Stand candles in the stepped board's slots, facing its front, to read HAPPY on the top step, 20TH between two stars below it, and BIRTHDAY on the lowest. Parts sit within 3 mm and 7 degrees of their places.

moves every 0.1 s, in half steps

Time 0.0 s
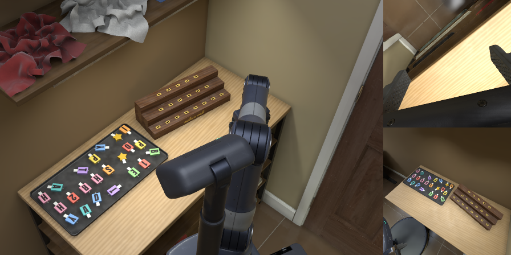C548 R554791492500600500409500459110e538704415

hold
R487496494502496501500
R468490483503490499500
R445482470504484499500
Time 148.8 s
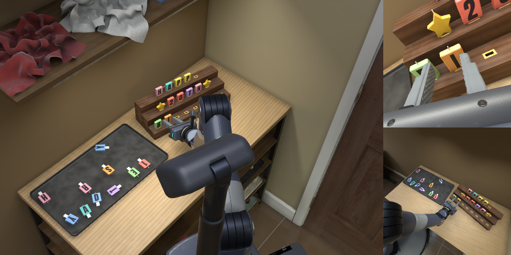C548 R486849563445533577584521551036e523751486

R456488436443526535500
R443490427438530538500
R434494422436532537500
R429498423439534536500
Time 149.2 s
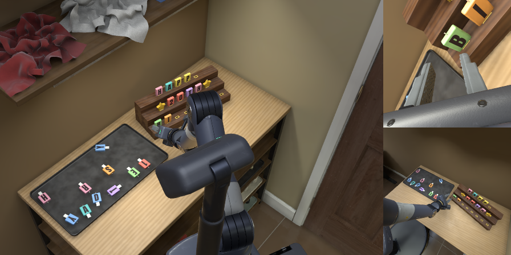C548 R474847549450551569580559514036e513739476

R425498423441536535500
R423500423442538533500
R420502419445540532500
R419504421446542528500
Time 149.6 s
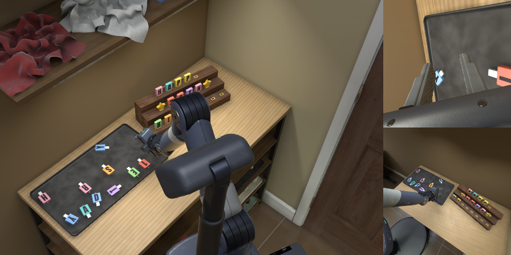C548 R457848532453566558559573465036e503733465

R419506421447544526500
R421506424449546525500
R419508421452548523500
R421510424453550520500
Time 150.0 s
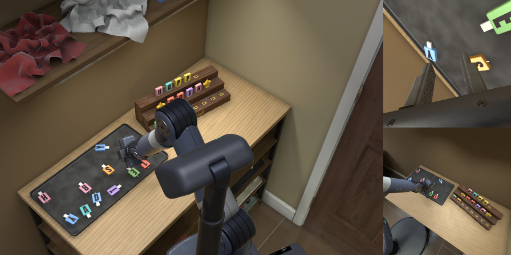C548 R439849516457578546526559424036e493731456

R426512428456550517500
R431512436461548514500
R433514437463550515500
R430518433459558513500
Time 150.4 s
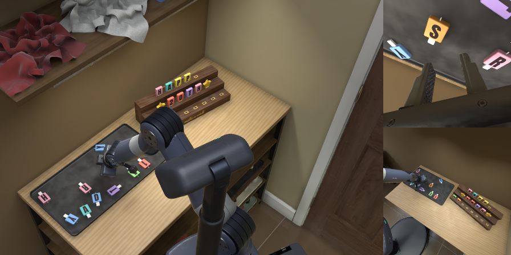C548 R423852502463586536488534407036e483733449

R434522439460560512500
R444524449463558508500
R458522462470552507500
R473520474478542503500
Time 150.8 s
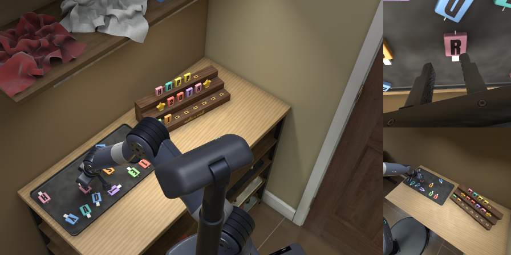C548 R410858491471592526447507416036e474740446

R487516487485530501500
R496510494489520501500
R501506498
R503500499497502501500
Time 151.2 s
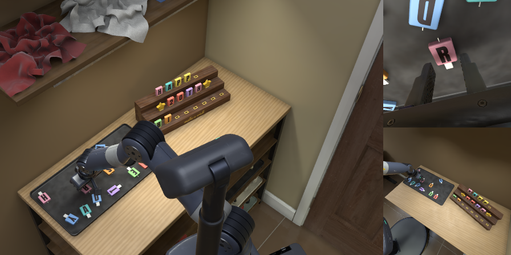C548 R408861489475594523434500425036e472743446

hold
hold
hold
R506510502500502500500
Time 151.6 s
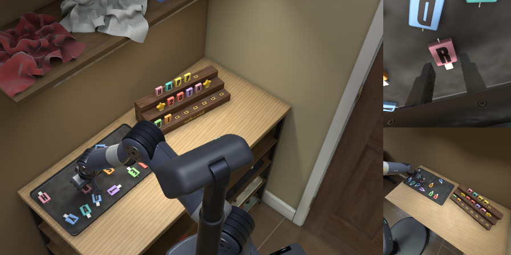C548 R408861489475594522434500425036e472743446

R508522503
R506526502
R502522501503500499500
R503512499
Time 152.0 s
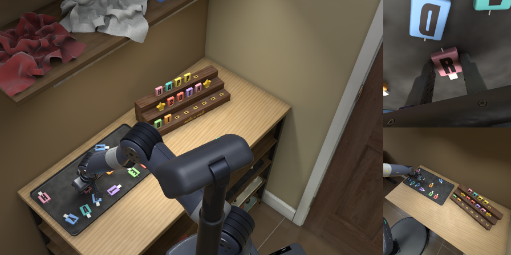C548 R409866489476594523433501426036e470746447

R503504499500500500496
hold
R503500499500500500496
hold
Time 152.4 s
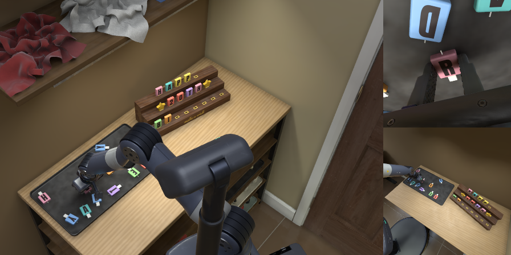C548 R409866489475594523433501426032e470746447

R503496499500500500496
R503486499
R502472501499502502500
R509466505492514506500
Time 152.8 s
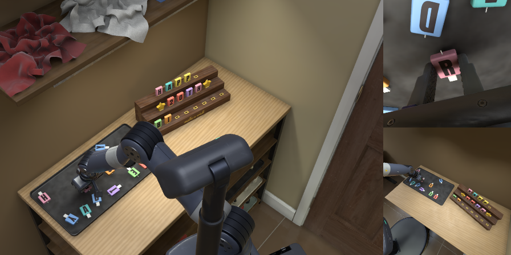C548 R409863489475594523432500427031e471745447

R518466515483530511500
R534468529475544517500
R551468543470554519500
R566470555465564522500
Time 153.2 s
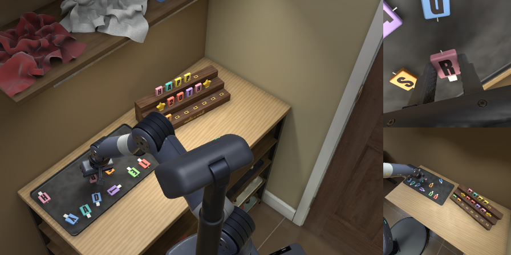C548 R417856497470594514412478458031e478739451

R573472563462570523500
R578474567462570525500
R578476567464568526500
R580478570466570526500
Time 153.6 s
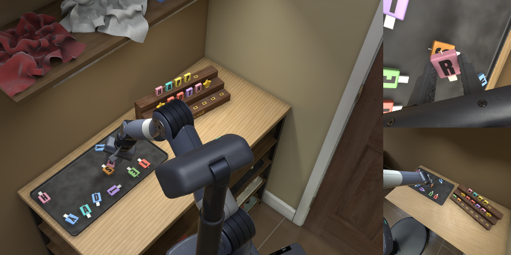C548 R434851511457590507411457516031e492736461

R581480572467568529500
R583482573469568529500
R582484575470568532500
R581484577471570534500
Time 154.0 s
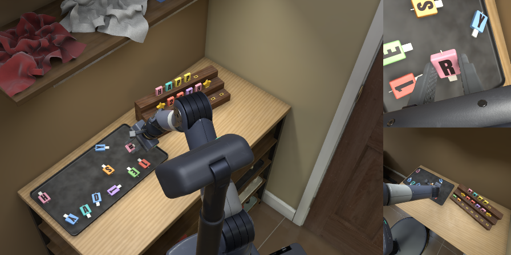C548 R452848528442581513445449566031e506735469

R583486577473568535500
R586486581474568538500
R586488581476568540500
R585490584479568542500
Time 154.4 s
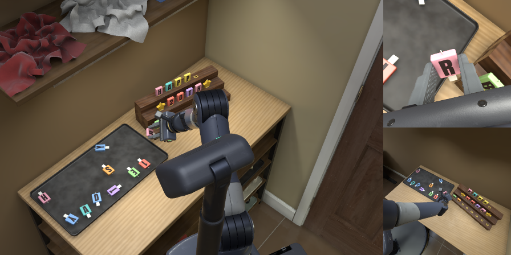C548 R471845545432566532501457590031e519738476

R586490587481568544500
R587490591484568547500
R585494591486566548500
R571498582489558545500
